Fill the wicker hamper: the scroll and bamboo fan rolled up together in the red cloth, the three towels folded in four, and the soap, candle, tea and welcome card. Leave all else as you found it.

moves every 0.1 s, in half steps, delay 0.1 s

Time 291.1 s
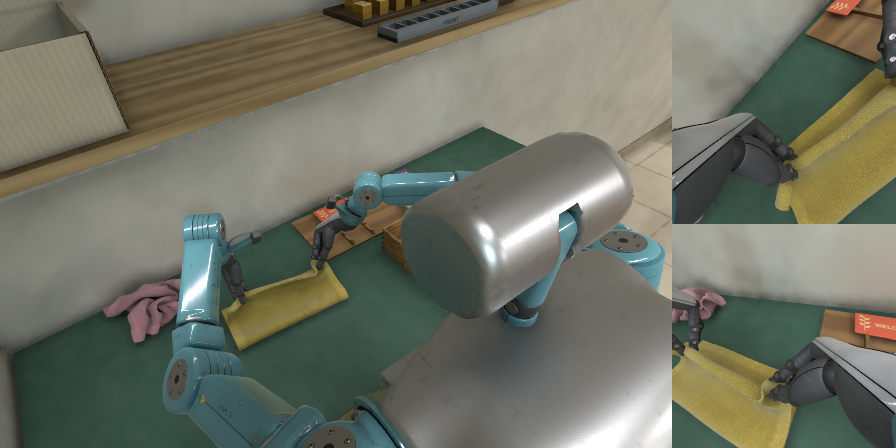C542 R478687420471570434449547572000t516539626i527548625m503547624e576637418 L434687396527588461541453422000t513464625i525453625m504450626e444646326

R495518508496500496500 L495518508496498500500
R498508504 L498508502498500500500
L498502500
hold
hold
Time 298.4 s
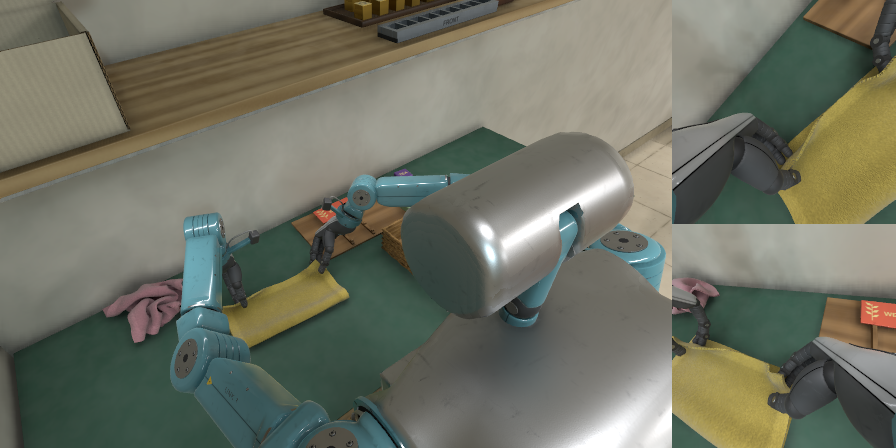C542 R478690420473567431452553570020t515529624i521565625m504564625e574637418 L434690396530585456540447425021t515471624i521434625m504435625e445643329

R498498506t500493500i500507500m500507500 L496498506502500502500t500507500i500494500m500494500
R498498506t500499500i500501500m500501500 L498498504502500502500t500502500i500499500m500499500
R496498504502500500500t500494500i500506500m500506500 L498498504t500507500i500493500m500493500
R496496504t500498500i500502500m500502500 L496498506502500500500t500502500i500499500m500499500
R498498504502500502500t500493500i500507500m500507500 L496498506504500502500t500506500i500494500m500494500
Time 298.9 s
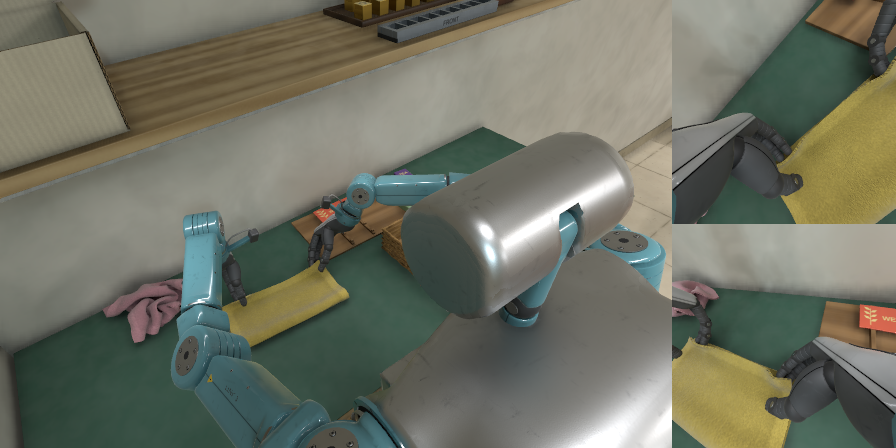C542 R477689421473568432451551571034t515523624i521571625m504572625e573636418 L433689398529586458541449424035t515478624i521428625m504428625e445642330

R498498504502500502500t500492500i500508500m500508500 L498498504t500507500i500493500m500493500
Lt500507500
R498498502
hold
R500500500
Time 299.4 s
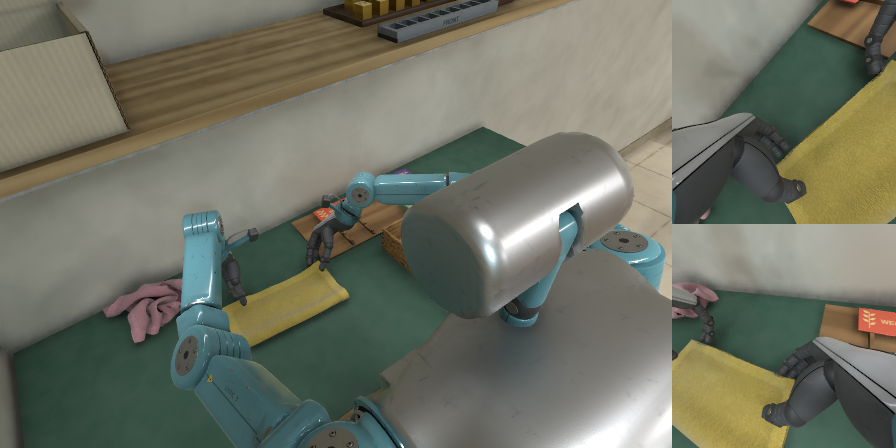C542 R477689422472568432451550571049t515515624i521579625m504579625e573636418 L433689398528587459541450424049t515485624i521421625m504421625e445642329

Rt500499500i500501500 L500498502t500501500i500499500m500499500
R500496500502498500500 L500494502502502502500
R498488502506494500500t500498500i500501500m500501500 L500490502502504504500t500502500i500498500m500499500
R496478502510490499500t500498500i500502500m500502500 L498482500504508506500m500498500
R496472502512484499500t500498500 L498472502507510508500t500502500i500498500
R496466500516480499500t500497500i500503500m500503500 L500468504509514509500t500503500i500497500m500497500
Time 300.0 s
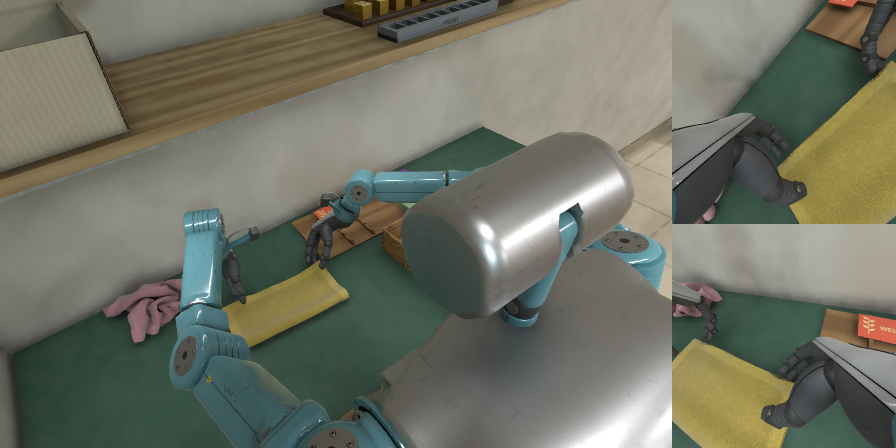C542 R476686422476572435447547571053t515513624i521581625m504581625e572634418 L433686399524589460540454421052t515487624i521419625m504419625e444642328

R498464500518476499500i500502500m500502500 L500466504511518509500t500502500i500498500m500498500
R498470498520474499500t500496500i500503500m500503500 L500470502512520507500t500503500i500497500m500497500
R498480496518474501500t500498500i500501500 L502478500512520505500
R498486494518474503500t500497500i500503500m500503500 L504484500510522505500t500504500i500497500m500497500
R497490490518474503500i500502500 L504486500510522503500t500502500
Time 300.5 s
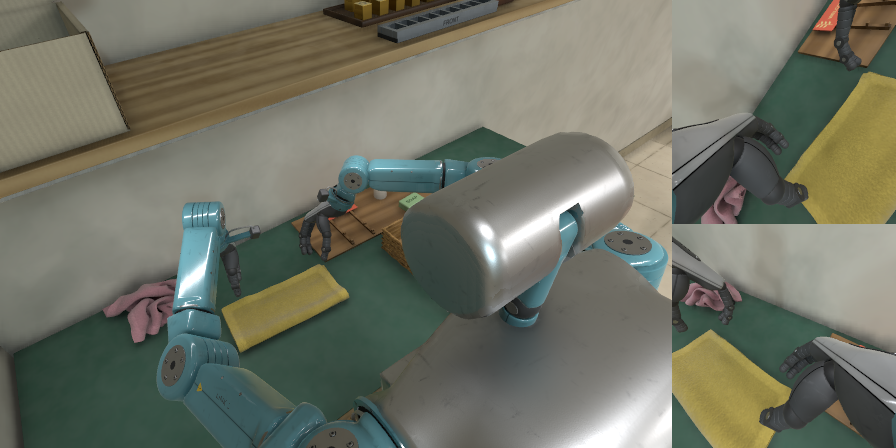C542 R476679422489582444432535564060t515509624i521584625m504584625e570629418 L432679399511594466528465411059t515490624i521416625m504416625e440642324

R499492484516474503500t500498500i500503500m500502500 L506486502512522503500t501503500i500497500m500497500
R499494480516472503500t500498500m500502500e498488502 L506488500512524503500
R501492478516472503500i500502500m500502500 L508488501510526501500t500503500i500497500m500497500
R500494476516472503500t501498500m500502500 L508490501510526501500
R498494472514472505500 L510490501512526501500t500503500i500497500m500497500
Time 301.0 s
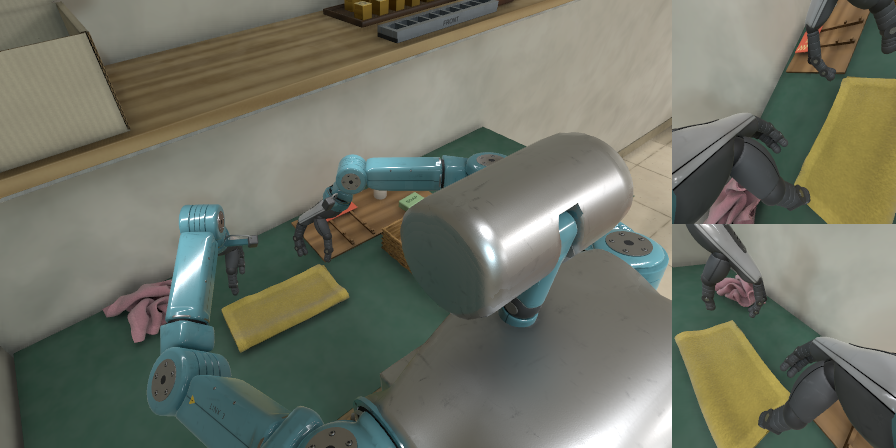C542 R476677419499589455418525551065t515507624i521587625m504587625e570627418 L434676400502597474511474404066t515494625i521412625m504412625e438643321

R498494470514472505500t500498500i500502500m500502500 L510492501512526499500
R498496468514472505500 L510494501510526499500t500503500i500498500m500497500
R498498468514470505500t500498500 L510494501510526499500i500498500
R498498468512470505500 L510494503510526497500t500503500i500498500m500498500
R496496470512472505500i500501500m500501500 L510496503510528497500i500498500m500498500
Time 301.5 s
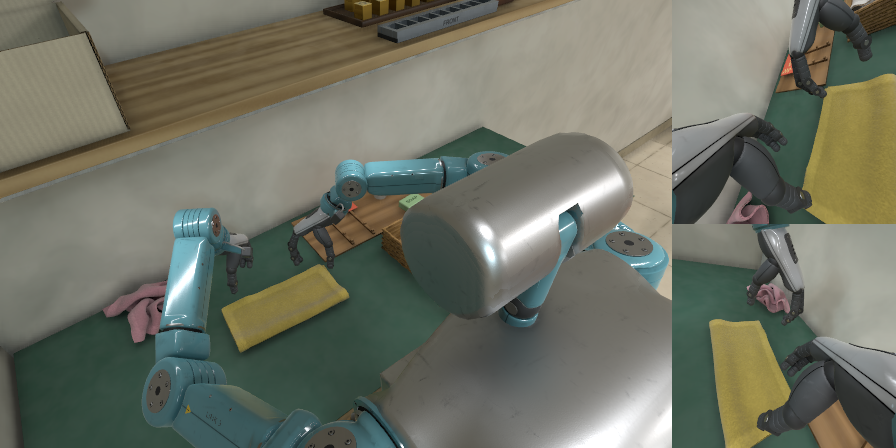C542 R476676411505595468406515531069t515505625i521589625m504589625e570627418 L436674401497599484487484402073t515497625i522409625m504409625e437645318

R496498472510472505500t500499500 L510498503508528495500t500503500i500497500m500497500
R494498472510472505500t500499500i500502500m500502500 L512498503508528495500e498496498
R492502472510472505500t500499500i500501500m500501500 L512500505508528495500t500503500i500497500m500497500
R492502472510472505500t500498500i500501500m500501500 L512500505508528495500
R490504473510472505500m500501500 L514500507506528494500t500503500i499497500m500497500
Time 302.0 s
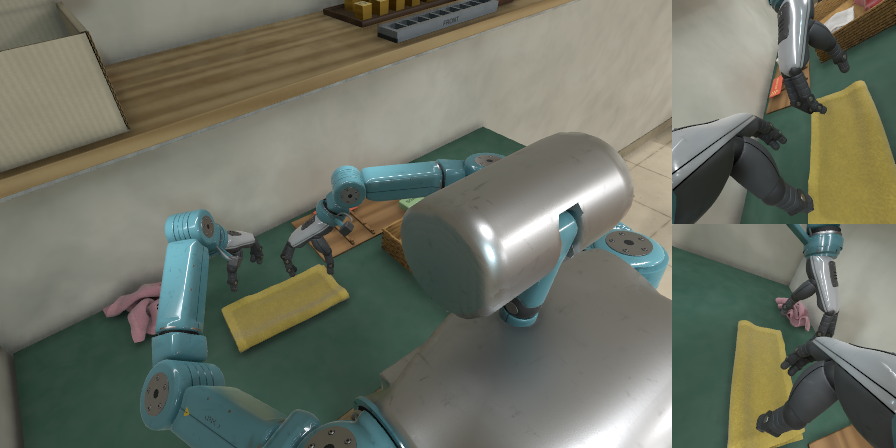C542 R475676404507598480401508506072t515503625i521591625m504591625e568627418 L439673402497600493462492408081t515501625i522405625m504405625e437645317

R488506475510472505500i500501500 L516502507506528494500
R486510473508474505500m500501500e484502493 L518502507506530494500t500503500i500497500m500497500
R486510471508474505500t500499500i500501500m500501500 L519502509506530496500i500498500
R484512473508472505500i500501500 L521502511508530495500t500503500i500498500m500497500
R482514473508472505500t500499500i500501500m500501500 L523504511506532496500i500498500
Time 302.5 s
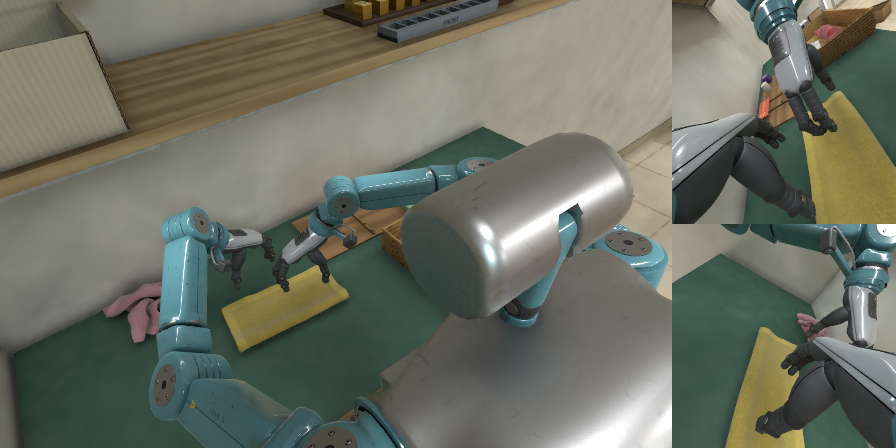C542 R472678396505599491402503479075t515502625i521592625m504592625e563629415 L444674405501600500436501423090t515506624i521400625m504401625e440644322

R480514471508472505500 L523506511506532496500t500503500i500497500m500497500
R480516469506474506500t500499500i500501500m500501500 L523506513506532496500m500497500
R482516473504476506500 L521506511504528496500t500502499i500498500m500497500
R484514477504480506500 L519506509504524496500
R489510485504484504500 L514504507504518498500t500502500
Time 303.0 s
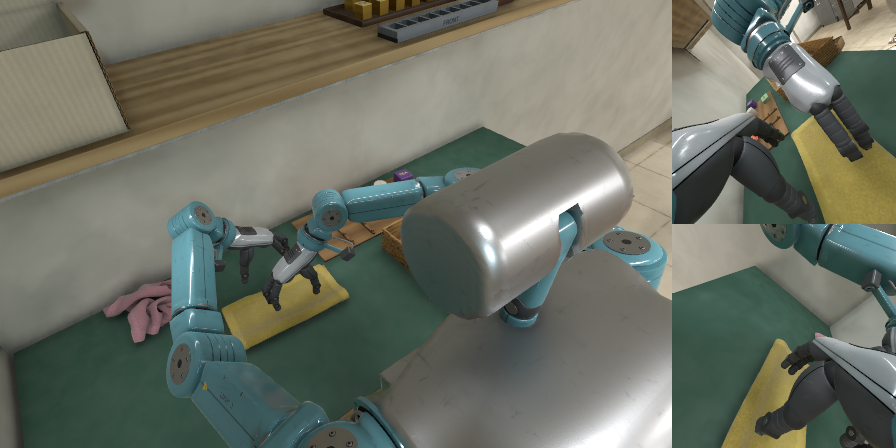C542 R467682390502600498409501458077t515501625i521593625m504593625e558632412 L450675408506600503419507442096t515509624i521397625m504397625e444642328

R491506489502490502500 L510504505502512498500m500499500
R496504494 L506502502500508500500
R498502498500498500500
R500500500 L500500500500500500500
hold
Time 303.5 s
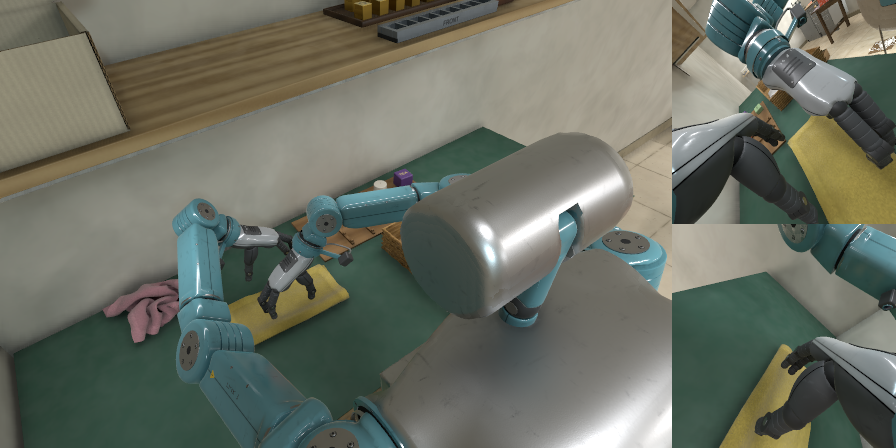C542 R465683387500600500413500451077t515500625i521593625m504593625e555634410 L452676409507600504413509451096t515511623i521398625m504396625e446640332

hold
R500502500
R500508500
R500514498
R500520498500498500500
R498524496
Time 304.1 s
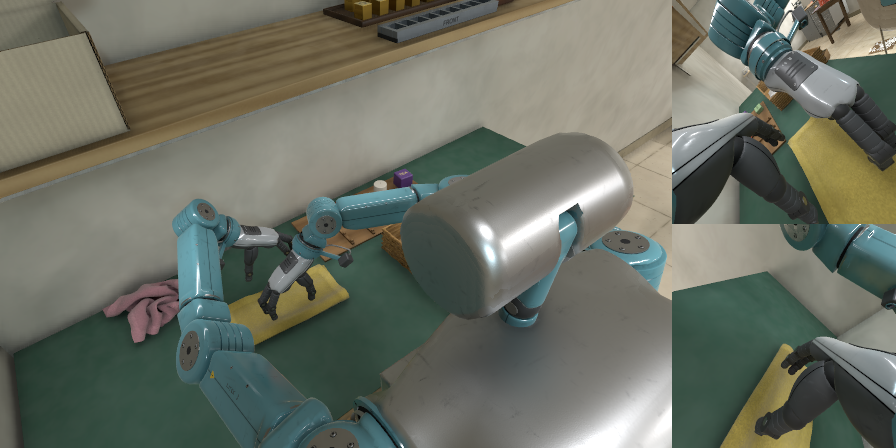C542 R465685387500600500413500450077t515500625i521593625m504593625e555635410 L452676409508600504413509451096t515511623i521398625m504396625e446640332

R498528496500498500500
R500530498
R500530500
R500528500e498506496
R500522500e498504498
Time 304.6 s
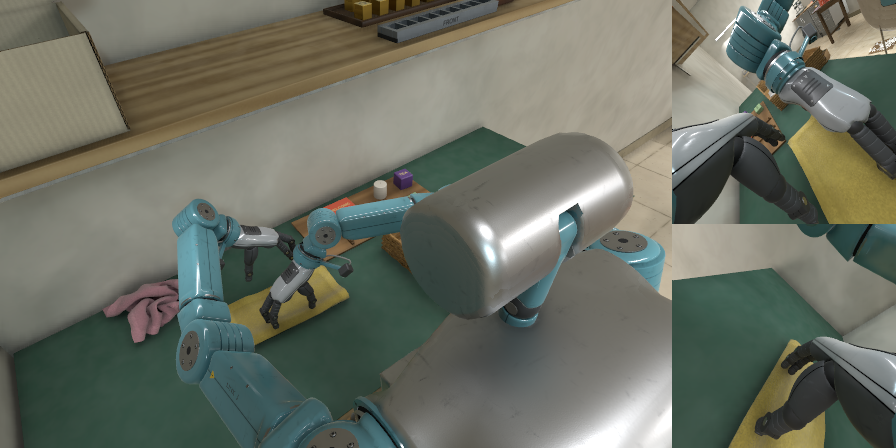C542 R465693387500600500414500449077t515500625i521593625m504593625e555639408 L452676409508600504413509451096t515511623i521398625m504396625e446640332

R500514500
R500512500
hold
hold
hold
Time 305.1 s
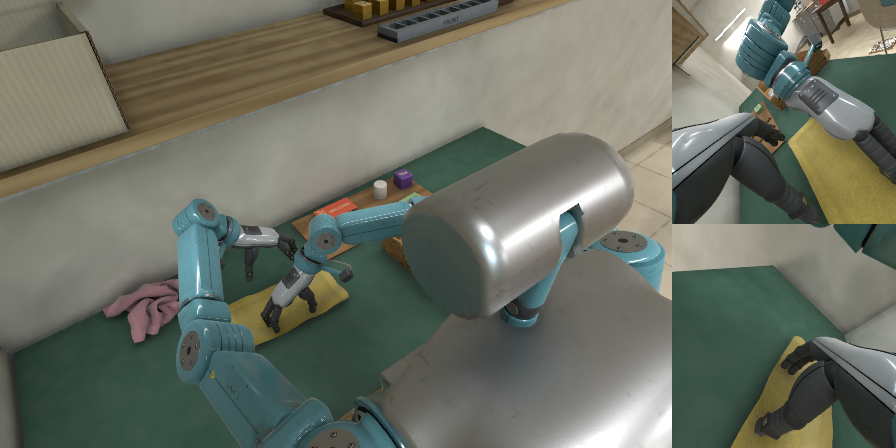C542 R465695387500600500414500449077t515500624i521592625m504592625e555639408 L452676409508600504413509451096t515511623i521398625m504396625e446640332

Rt500501500i500499500m500499500
Rt500507500i500495500m500498500
Rt500512501i500492501m500496501
Rt500515500i499490500m500494500
Rt501514500i499491500m500494500
Rt501511500i500492500m500494500
Rt501510500i500493500m500493500
Rt500506500i500495500
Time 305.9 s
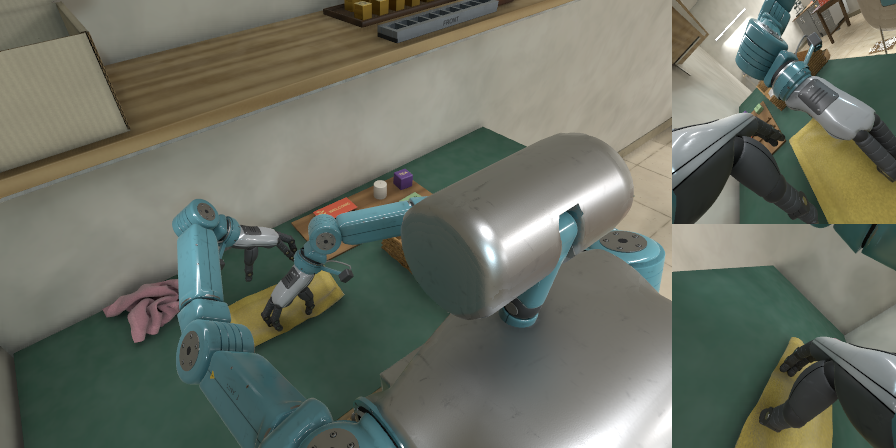C542 R465695387500600500414499449060t515511625i521584626m504588625e555639408 L452676409508600504413509451096t515511623i521398625m504396625e446640332

R502508500
Rt500501500i500499500m500498500
Rt500499500i500501500
Rt500498499
Rt500499499i500500499m500500501
Rt500505500i500496500m500498500
Rt500511500i500493500m500496500
Rt501514499i500490499m500495499
Rt501514498i500491499m500494499
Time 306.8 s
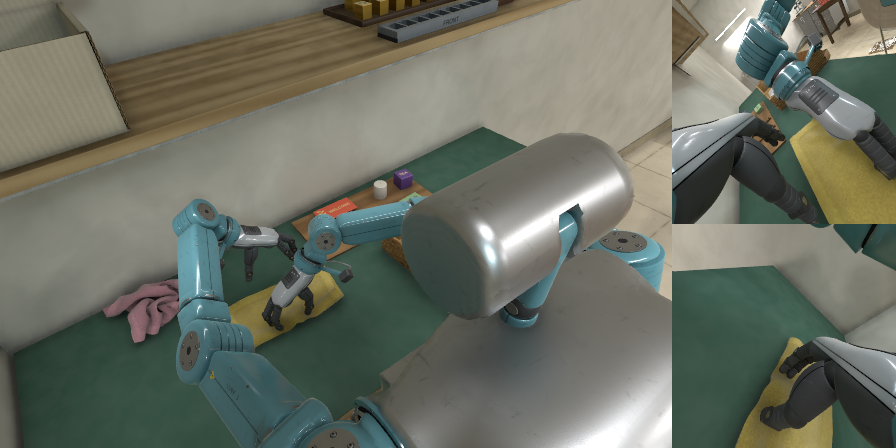C542 R464695386499600500414499449056t515512625i521581625m504585625e555639408 L452676409508600504413509451096t515511623i521398625m504396625e446640332

Rt501512498i500491499m500493499
Rt501510499i500493500m500493500
Rt500505500i500496500
Rt500506499i500495499m500494500
Rt500503500i500496500m500495500
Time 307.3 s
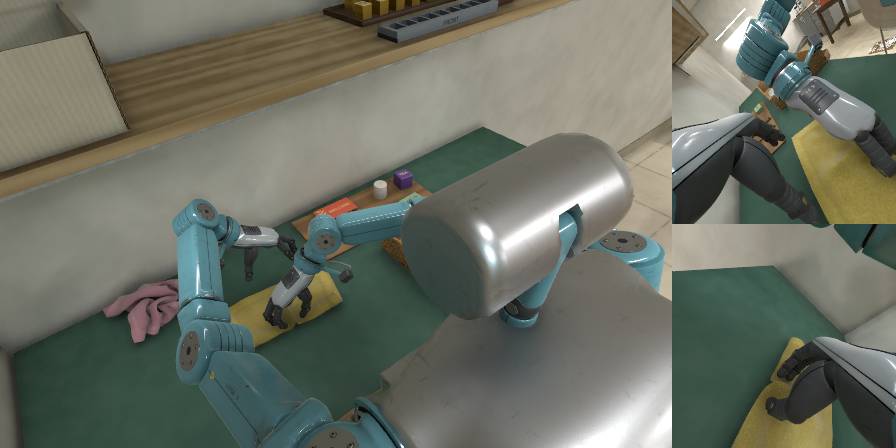C542 R464695386499600500414499449035t516525623i521572625m504578625e555639408 L452676409508600504413509451096t515511623i521398625m504396625e446640332

Rm500495500
Rt500501500i500498500
Rt500505499i500495499m500494499
Rt500506499
Rt501509498i500493499m500494499
Rt501509498i500494499
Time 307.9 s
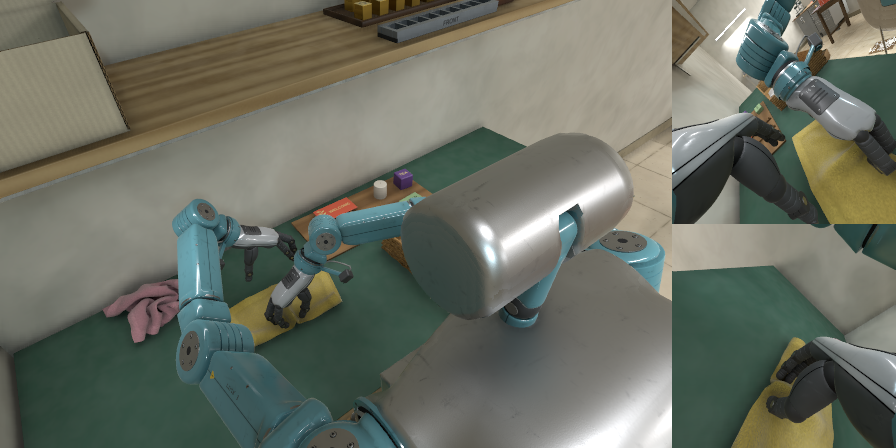C542 R465695386499600500414499449027t515528623i521567625m504573624e555640408 L452676409508600504413509451096t515511623i521398625m504396625e446640332

Rt501508498i500494499m500495500
Rt500506499i500495499m501495500
Rt500505499i500494499
Rt500505499m500495499
Rt500505499i500495499m500495499
Ri499495499
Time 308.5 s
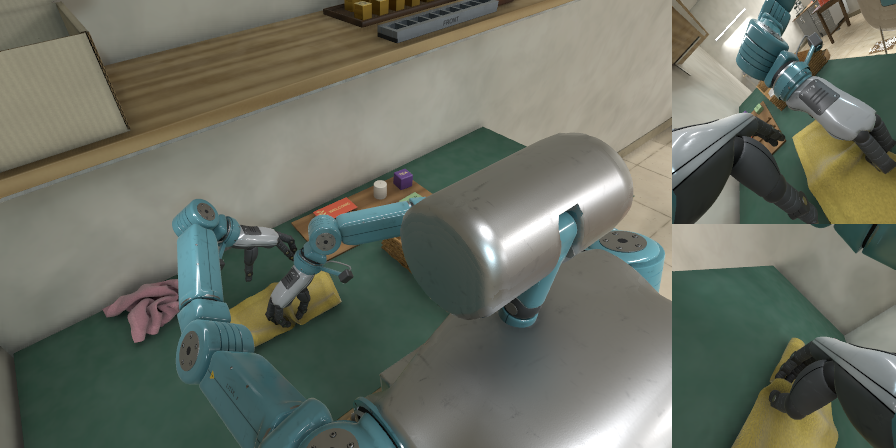C542 R464695386499600500414499449015t516535622i521563624m504568624e555640408 L452676409508600504413509451096t515511623i521398625m504396625e446640332

Rt500505499i499494499m500496499
Rm500496500
Rt501505499
Ri500493498m500496499
Rt501506499m500496499
Rm500496499
hold
Rt501507498i500493498m500496499
hold
Ri500492498
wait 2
R502502502t501509497i499491497m500496499
R502498502t501513496i499489497m500495499
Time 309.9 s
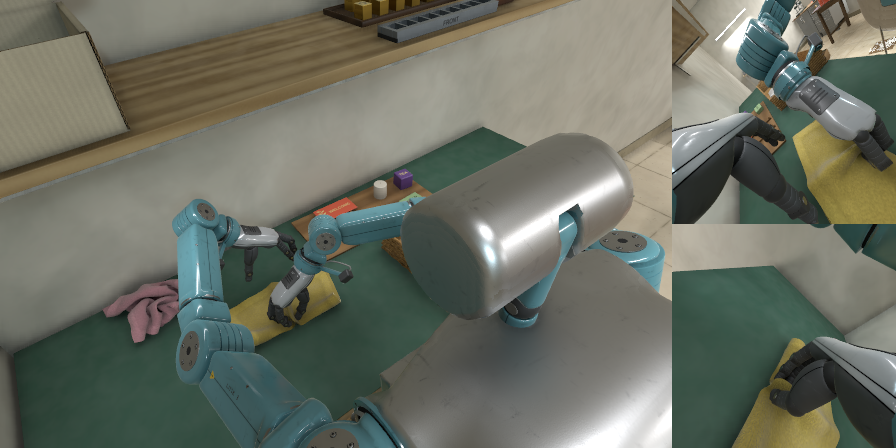C542 R464695386499600500414499449011t516537623i521561625m504563624e555640408 L452676409508600504413509451096t515511623i521398625m504396625e446640332

R502492502t501513495i499488496
R502484502t501513495m501496499
R502478500i500488496m501496499
R500472500
R500470500m500496499
